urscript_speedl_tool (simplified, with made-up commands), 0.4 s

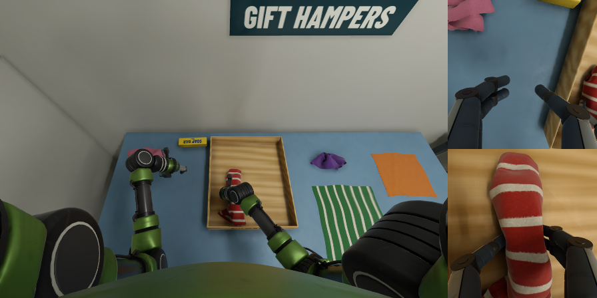R 50 952 283, 22 93 31, 97 -23 0, 45, tips 0 -31 145, 12 30 146, -12 32 146. L -228 821 339, 1 99 17, 99 -3 13, 40, tips 0 29 146, 12 -28 147, -12 -28 147. Base. Head 0 60. Camera 993, 0 87 50, 100 0 0

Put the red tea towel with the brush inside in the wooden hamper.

right: speedl(in_tool([0.001, -0.049, -0.004, 0.20, 0.01, 0.07]), a=5)
right: rq_move(193)
right: set_thumb([0.000, 0.000, 0.000])
right: set_index([0.000, 0.000, 0.000])
right: set_middle([0.000, 0.000, 0.000])
left: speedl(in_tool([0.000, 0.000, 0.000, 0.00, 0.00, 0.00]), a=5)
left: rq_move(173)
left: set_thumb([0.000, 0.000, 0.000])
left: set_index([0.000, 0.000, 0.000])
left: set_middle([0.000, 0.000, 0.000])
set_base([0.000, 0.000, 0.000])
set_head([0.00, 0.00])
